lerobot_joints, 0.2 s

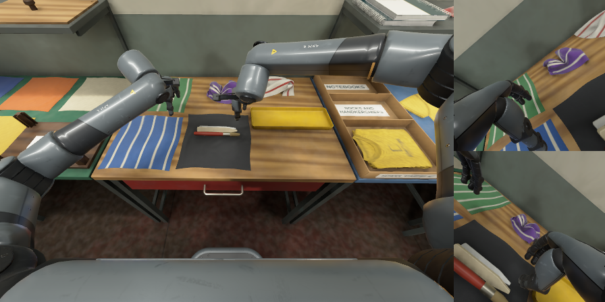R joints 94 51 -94 93 -117 55 -105, 612 -37 860, 4 3 -100, 100 2 4, 32, tips 17 23 124, 26 71 125, 6 71 125, -15 71 121. L joints 41 53 -39 105 40 -73 50, 654 206 870, 1 -3 -100, -100 0 -1, 83, tips 17 4 125, 28 -95 125, 6 -97 125, -17 -96 121. Torso joints 560. Base. Head 0 55. Camera 122 0 1304, 57 0 -82, 0 -100 0
{"right_j1.pos": 93.6, "right_j2.pos": 50.7, "right_j3.pos": -93.6, "right_j4.pos": 93.2, "right_j5.pos": -117.3, "right_j6.pos": 55.3, "right_j7.pos": -105.0, "right_grip.pos": 33, "right_thumb_x.pos": 16.7, "right_thumb_y.pos": 23.1, "right_thumb_z.pos": 124.0, "right_index_x.pos": 25.7, "right_index_y.pos": 71.2, "right_index_z.pos": 124.8, "right_middle_x.pos": 5.6, "right_middle_y.pos": 71.0, "right_middle_z.pos": 124.8, "right_ring_x.pos": -14.7, "right_ring_y.pos": 71.1, "right_ring_z.pos": 121.3, "left_j1.pos": 40.9, "left_j2.pos": 52.9, "left_j3.pos": -39.5, "left_j4.pos": 104.6, "left_j5.pos": 40.0, "left_j6.pos": -73.1, "left_j7.pos": 49.8, "left_grip.pos": 87, "left_thumb_x.pos": 17.1, "left_thumb_y.pos": 3.6, "left_thumb_z.pos": 124.6, "left_index_x.pos": 28.0, "left_index_y.pos": -95.0, "left_index_z.pos": 124.8, "left_middle_x.pos": 5.6, "left_middle_y.pos": -97.4, "left_middle_z.pos": 124.7, "left_ring_x.pos": -17.0, "left_ring_y.pos": -95.5, "left_ring_z.pos": 120.9, "t1.pos": 560.3, "forward.pos": 0.0, "left.pos": 0.0, "turn_left.pos": 0.0, "pan.pos": -0.1, "tilt.pos": 55.0}

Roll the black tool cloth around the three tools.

{"right_j1.pos": 92.9, "right_j2.pos": 50.2, "right_j3.pos": -93.3, "right_j4.pos": 90.6, "right_j5.pos": -115.2, "right_j6.pos": 54.6, "right_j7.pos": -107.3, "right_grip.pos": 34, "right_thumb_x.pos": 16.8, "right_thumb_y.pos": 22.5, "right_thumb_z.pos": 124.0, "right_index_x.pos": 25.7, "right_index_y.pos": 71.8, "right_index_z.pos": 124.8, "right_middle_x.pos": 5.6, "right_middle_y.pos": 71.2, "right_middle_z.pos": 124.8, "right_ring_x.pos": -14.7, "right_ring_y.pos": 71.5, "right_ring_z.pos": 121.3, "left_j1.pos": 41.6, "left_j2.pos": 51.2, "left_j3.pos": -40.6, "left_j4.pos": 104.2, "left_j5.pos": 38.5, "left_j6.pos": -73.6, "left_j7.pos": 51.0, "left_grip.pos": 80, "left_thumb_x.pos": 17.1, "left_thumb_y.pos": 3.6, "left_thumb_z.pos": 123.3, "left_index_x.pos": 28.0, "left_index_y.pos": -90.5, "left_index_z.pos": 124.8, "left_middle_x.pos": 5.6, "left_middle_y.pos": -92.5, "left_middle_z.pos": 124.7, "left_ring_x.pos": -16.9, "left_ring_y.pos": -90.9, "left_ring_z.pos": 120.9, "t1.pos": 560.3, "forward.pos": -0.2, "left.pos": 0.0, "turn_left.pos": 0.0, "pan.pos": 0.0, "tilt.pos": 55.0}
